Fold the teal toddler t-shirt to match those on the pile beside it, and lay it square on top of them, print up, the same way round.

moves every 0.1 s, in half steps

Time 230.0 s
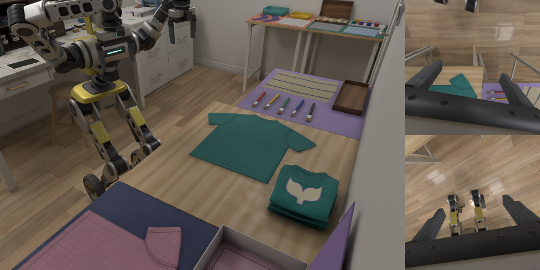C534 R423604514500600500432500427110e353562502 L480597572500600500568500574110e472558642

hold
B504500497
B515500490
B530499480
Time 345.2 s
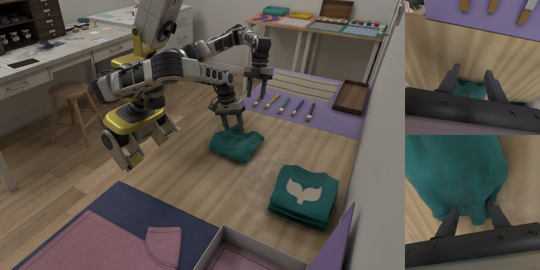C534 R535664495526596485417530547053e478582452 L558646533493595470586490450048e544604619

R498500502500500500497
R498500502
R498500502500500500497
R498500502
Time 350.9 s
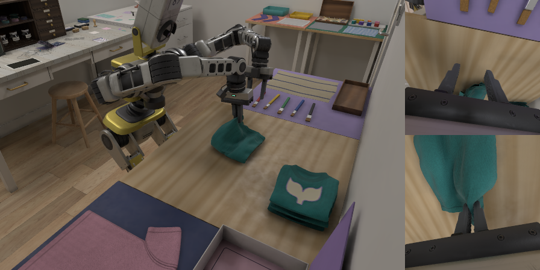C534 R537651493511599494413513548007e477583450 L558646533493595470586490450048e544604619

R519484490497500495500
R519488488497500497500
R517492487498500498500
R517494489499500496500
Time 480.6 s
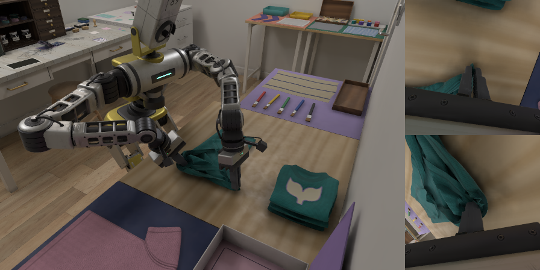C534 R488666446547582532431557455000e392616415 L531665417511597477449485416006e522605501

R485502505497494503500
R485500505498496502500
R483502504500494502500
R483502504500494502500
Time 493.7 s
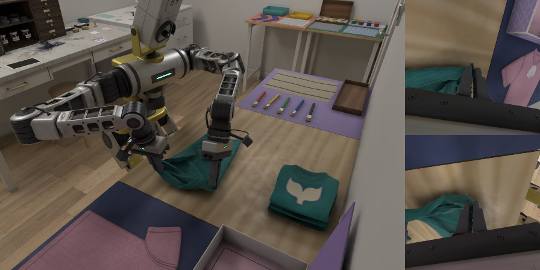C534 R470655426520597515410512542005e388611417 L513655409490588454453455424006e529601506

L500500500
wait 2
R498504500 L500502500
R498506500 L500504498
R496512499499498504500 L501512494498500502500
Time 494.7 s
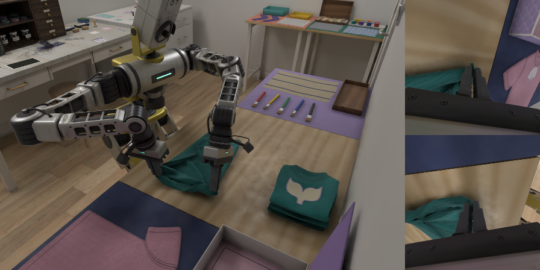C534 R469660426517598513409510541005e388612416 L513659408489587452454453425006e529604505

R496522499496498507500 L503520495498498500500
R496518499497498505500 L501518494498498500500
R498514502497500503500 L501514496498500502500
R498508502
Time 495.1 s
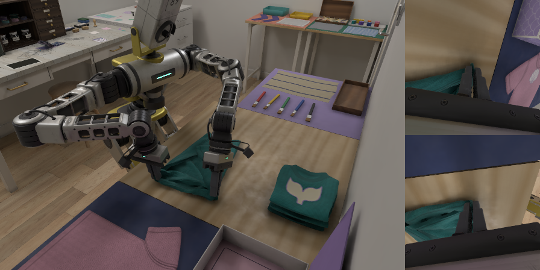C534 R468664426512599511408507539005e390613416 L514663406490586450454451425006e528607505

L502502500
hold
hold
hold
R500500498500500500540 L500500500500500500540
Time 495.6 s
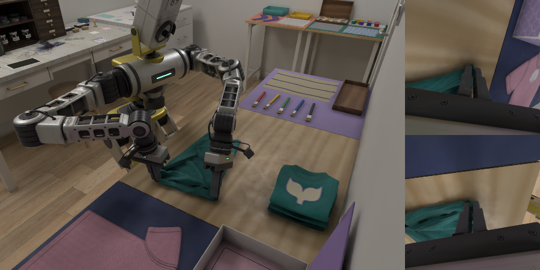C534 R468665426511599510408507540005e389613416 L514664406489586450454451426006e529607505

R500500498500500500540 L500500500500500500540
R500500500500500500540 L500500500500500500537
R502500500500500500513
R502502500
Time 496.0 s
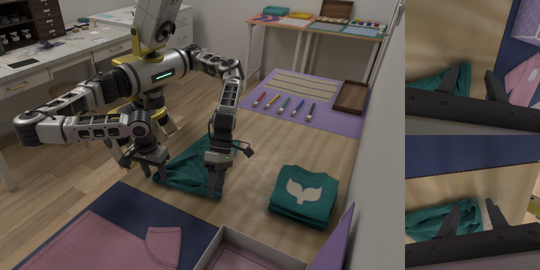C534 R468665426511599510408507540050e390613416 L514663406489586449455450426049e529606505

hold
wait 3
R500498500 L500506500
R498496500 L500500500
R498492498 L498492498502500498500
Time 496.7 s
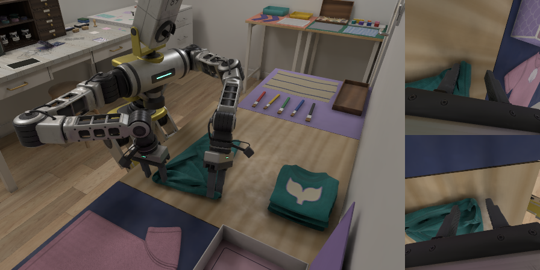C534 R468665426511599510408507540050e389613416 L514663406489586450455451426050e529606505

R498490498 L497484495504500499500
R498486500 L497474495504500499500
R496484499500502502500 L498468498504500499500
R496480499 L499464504507500497500
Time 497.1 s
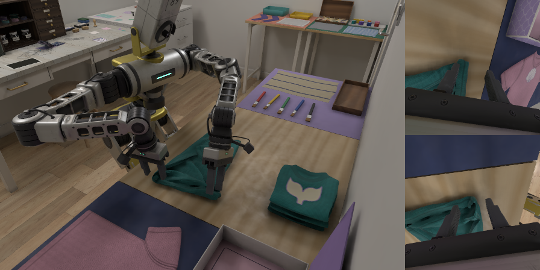C534 R467662425511599510409506540050e389612416 L514658405490587453454454424050e525604503

R498476500 L499462512509500498500
R500472500500502500500e502486500 L503462525509500498500
R504472501500502502500 L506464538509500498500
R510472502500502502500 L508468551511500498500
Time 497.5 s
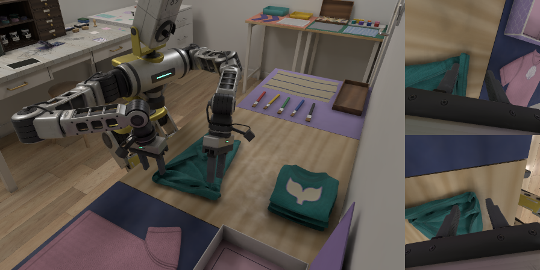C534 R467656425510599509409505541050e390610416 L514649411492591458453460421050e527598505

R512472503 L510474559511500498500
R515472505502502502500 L512478566511500498500
R520474504 L512482570511500498500
R523478505500502502500 L509486572511500498500
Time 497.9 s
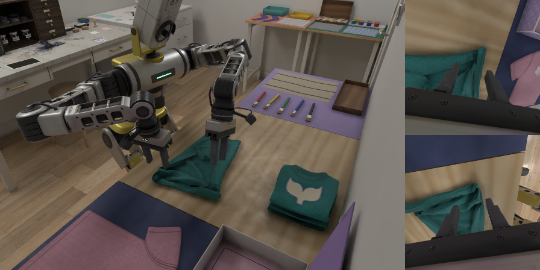C534 R470650426509599510410504543050e395608414 L516645423493593465453466419050e535589514

R523482507 L510488570511500498500
R525486509500502500500 L510490568511500498500
R527488510500502500500 L507492565513500499500
R528492510500502502500 L505494562513500499500
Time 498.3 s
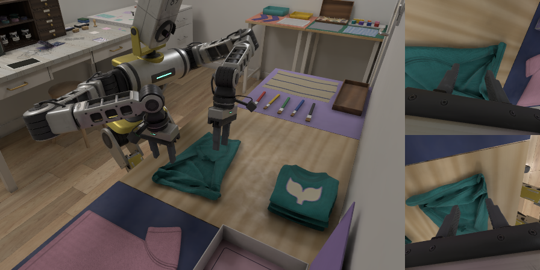C534 R476646428508599509410503544050e401606413 L518642440495596473453474416050e542584524

R530496511500502502500 L505496562511500498500
R530498511 L505498560511500498500
R530500513500502500500 L506500559511502498500e511482533
R530502511500502502500 L504504556511500498500
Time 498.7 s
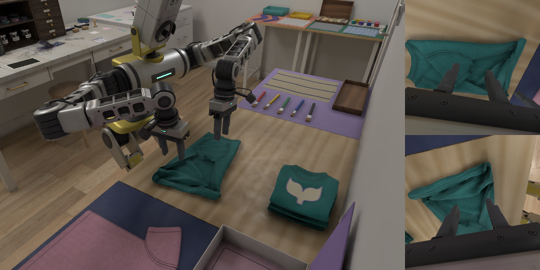C534 R483646430507599509411502545050e409604412 L520641454496598481452481414050e545580532

R531502509500502502500e535490499 L504508556511500498500
R531504509e531490500 L506512557511500498500
R531504509500502500500 L506514557511500498500
R529506508 L507516555511500498500
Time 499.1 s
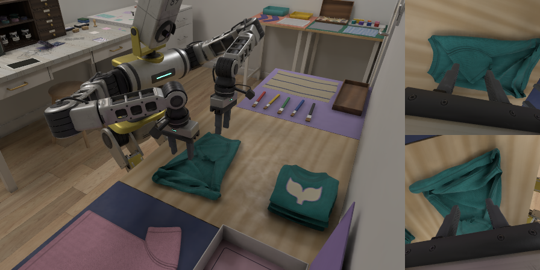C534 R490646432506599509411502546050e417603412 L521644466498599488452488413050e548578539

R527506506500502502500 L505520552511500498500
R525506505500502502500 L506520548511500498500
R523506505 L507518542509500498500
R520504502500502500500 L505518536508500500500
